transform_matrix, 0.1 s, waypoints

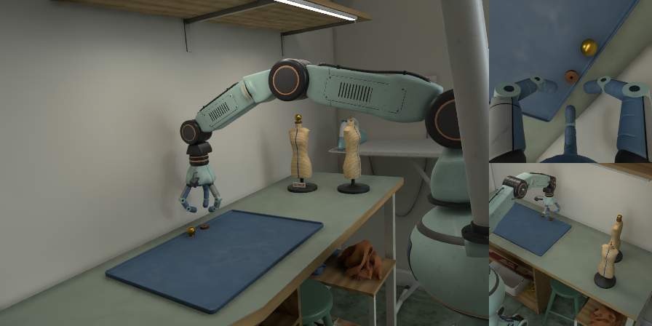R 664 51 62, 3 -1 -100, 100 0 3, 44, tips 0 -30 132, 26 15 132, -26 15 133. Base. Camera -126 884 419, 58 -79 -19, -81 -58 -9
matrix: 0.000 1.000 0.028 0.664 1.000 0.000 -0.005 0.051 -0.005 0.028 -1.000 0.062; gripper: 0.044; thumb: 0.000 -0.030 0.132; index: 0.026 0.015 0.132; middle: -0.026 0.015 0.133
base: 0.000 0.000 0.000

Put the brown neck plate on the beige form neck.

matrix: -0.007 0.999 0.033 0.665 1.000 0.007 -0.004 0.053 -0.004 0.033 -0.999 0.059; gripper: 0.043
